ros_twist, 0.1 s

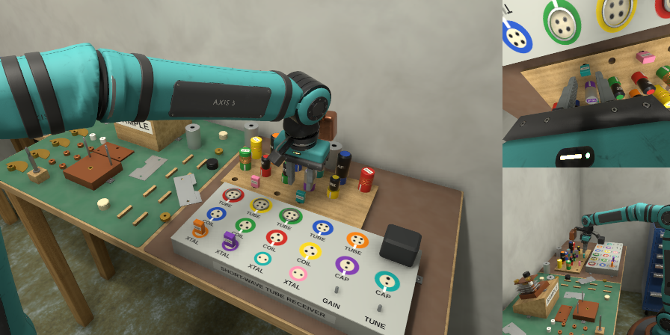R 715 -106 79, 13 4 -99, -29 96 0, 35. Camera 187 -498 598, 55 58 -59, 72 -69 -1

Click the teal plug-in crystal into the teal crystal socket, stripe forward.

twist: {linear: {x: -0.003, y: -0.002, z: -0.015}, angular: {x: 0.00, y: 0.00, z: 0.00}}
gripper: {position: 0.035}
